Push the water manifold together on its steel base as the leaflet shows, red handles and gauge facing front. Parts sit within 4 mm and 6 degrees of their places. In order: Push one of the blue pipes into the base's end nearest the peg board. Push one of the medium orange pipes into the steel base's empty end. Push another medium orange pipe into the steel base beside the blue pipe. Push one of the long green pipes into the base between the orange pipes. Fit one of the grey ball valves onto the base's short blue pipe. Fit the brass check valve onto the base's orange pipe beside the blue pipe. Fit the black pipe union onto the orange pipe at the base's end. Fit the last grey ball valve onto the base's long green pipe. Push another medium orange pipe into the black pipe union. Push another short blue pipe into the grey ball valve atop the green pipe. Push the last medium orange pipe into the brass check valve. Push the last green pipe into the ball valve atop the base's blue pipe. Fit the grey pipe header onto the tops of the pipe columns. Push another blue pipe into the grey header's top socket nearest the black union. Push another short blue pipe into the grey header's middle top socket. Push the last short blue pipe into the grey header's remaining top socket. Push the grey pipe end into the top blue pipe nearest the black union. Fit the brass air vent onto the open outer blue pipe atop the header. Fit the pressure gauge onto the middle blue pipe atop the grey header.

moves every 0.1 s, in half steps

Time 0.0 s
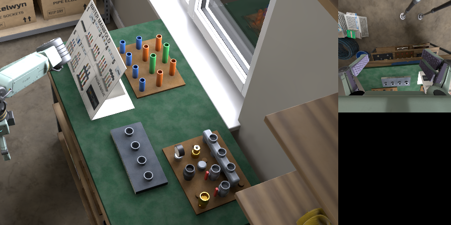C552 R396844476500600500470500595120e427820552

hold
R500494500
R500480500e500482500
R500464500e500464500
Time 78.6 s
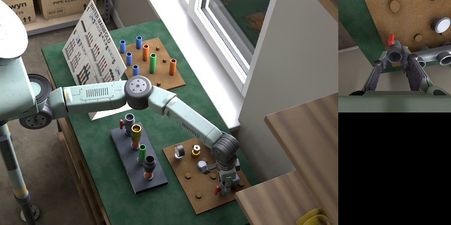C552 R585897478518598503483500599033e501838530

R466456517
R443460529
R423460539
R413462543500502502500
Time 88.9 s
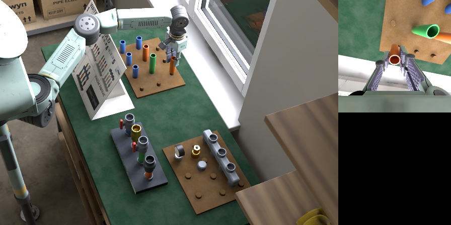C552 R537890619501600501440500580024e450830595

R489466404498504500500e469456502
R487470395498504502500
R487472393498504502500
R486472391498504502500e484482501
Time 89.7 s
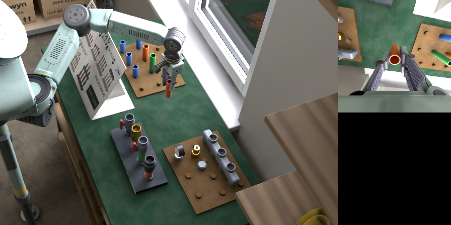C552 R531877573501600501447500585024e443819595

R487472393500508502500
R488472391498508500500
R488470391498508500500e525494487
R487470393498506500500e538506485
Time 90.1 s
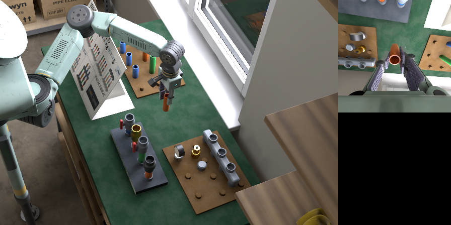C552 R528871550501600501452500588024e447817592

R489472394500506500500e541498480
R491472394500508500500e541482470
R490470392500508498500
R485472395500508498500e545494468
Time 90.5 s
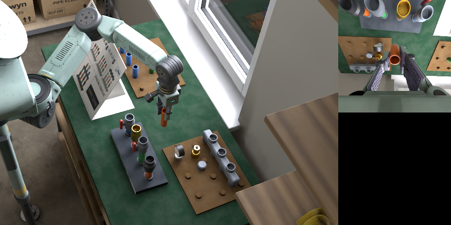C552 R526865527502600502456499590024e456814586

R479474396498508500500e554508468
R472476396498506502500e548498463
R468476395498504502500
R465478401500504502500
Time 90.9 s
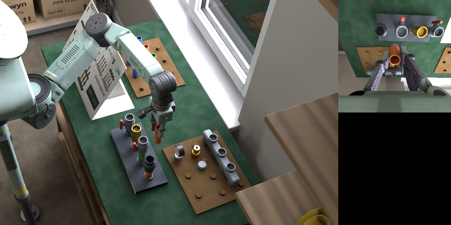C552 R520859504502600501460500592024e466813578

R468482410499504504500e544494456
R476490430497504504500e543516468
R483498454e531516478
R491500476e515508489
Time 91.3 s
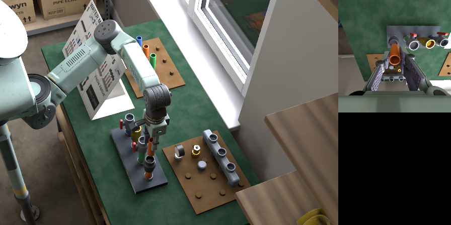C552 R515857490500600500462500593024e474813570

hold
hold
hold
hold
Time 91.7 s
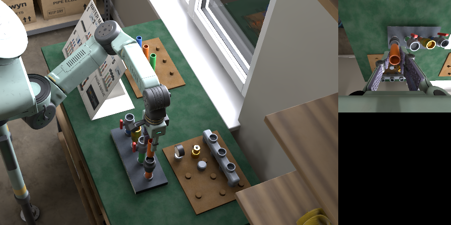C552 R514857490500600500462500593024e475813570

R500520500
R500540500
R502540500
R500532500
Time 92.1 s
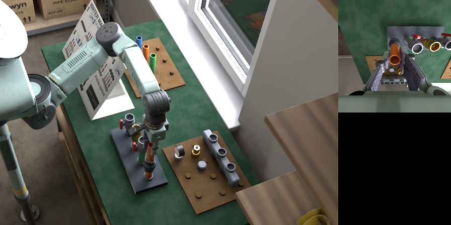C552 R515864490500600500462500593024e476816571

R500526500
R500524500
R500522500
R500520500
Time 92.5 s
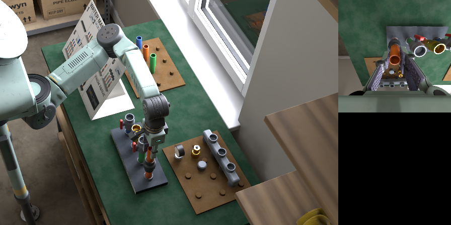C552 R515870490500600500462500593024e476819571

R500512500
hold
hold
R500504500500500500514
R500502500
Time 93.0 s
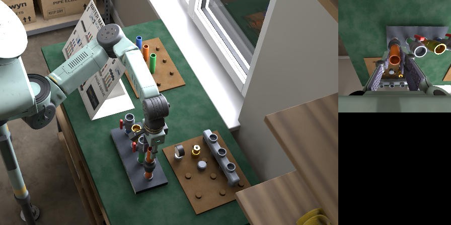C552 R515870490500600500462500593026e476819571

hold
hold
R500498500
hold
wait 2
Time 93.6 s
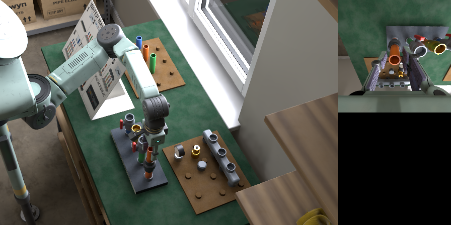C552 R515870490500600500462500593038e476819571

R500472500
R499446504
R498444518500498500500
R501464537500494500508
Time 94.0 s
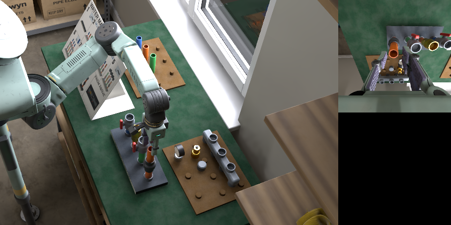C552 R514861492500600500462500592038e474815572

R503478566500490500500
R499486592500486500500
R499492606500482500500
R500498608500480500500
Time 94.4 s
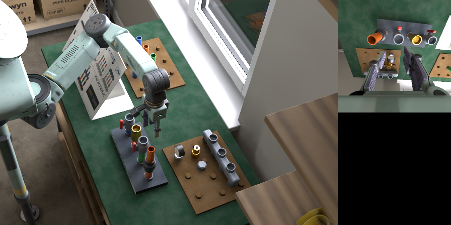C552 R515857510501600500452501588046e464817582

R500506608502480502500
R498512608502478502500e436512544
R499520606500472500500
R499530606500468500500
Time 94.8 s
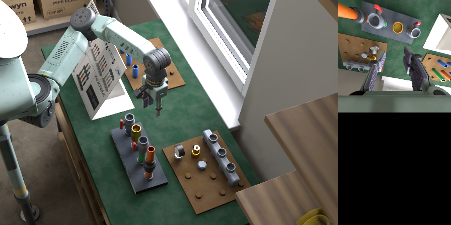C552 R514860533500600499438501578046e449820593

R497536605502468500500
R495538605502466500500
R495536603500466502500
R495532603498470502500
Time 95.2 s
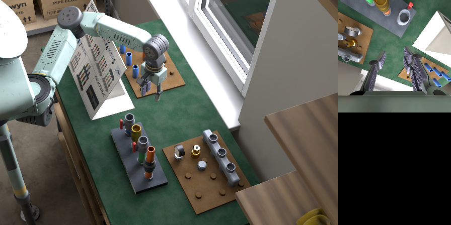C552 R514868556500600499420501560046e436826599

R497530604498470502500
R499530606498468502500
R499532604497468504500
R495536603498470502500
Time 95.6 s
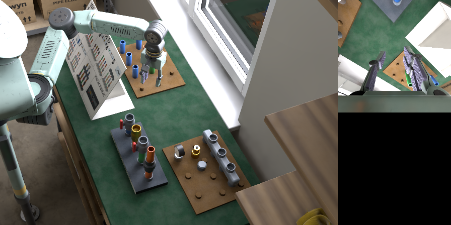C552 R513875579498600495408500540046e428831603

R486538599500472500500
R476536597502472500500
R466536595504474499500
R457538591506476499500
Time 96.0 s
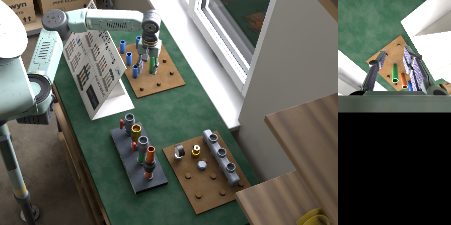C552 R508883600499600495402500520046e419836604

R451538588506480499500
R455534579506482499500
R466528558506486499500
R476522538504492499500
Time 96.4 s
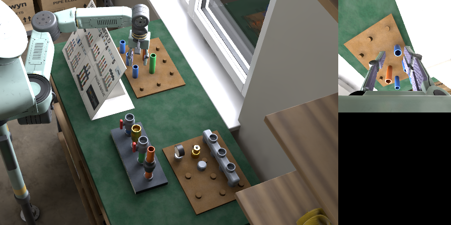C552 R499890617500600499400500506046e410839605

R488512518
hold
hold
R500500498
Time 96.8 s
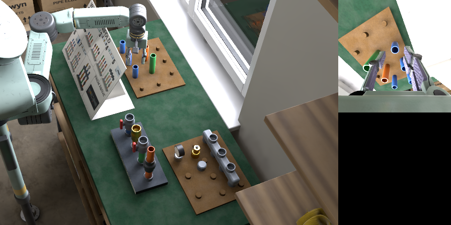C552 R497892619501600500400501505046e408840605

Re499466496
Re500434490
Re499424485
Re506428483
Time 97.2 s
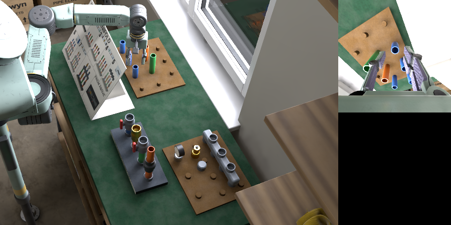C552 R497892619500600500400500505046e408829603

Re508428479
Re513432478
Re515434477
Re520438473
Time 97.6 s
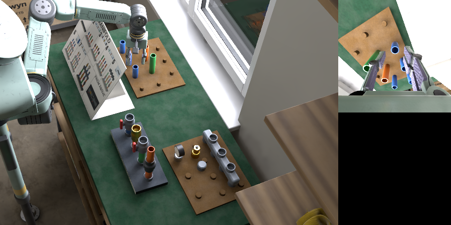C552 R497892619500600500400500505046e411814598

Re515456479
hold
hold
hold
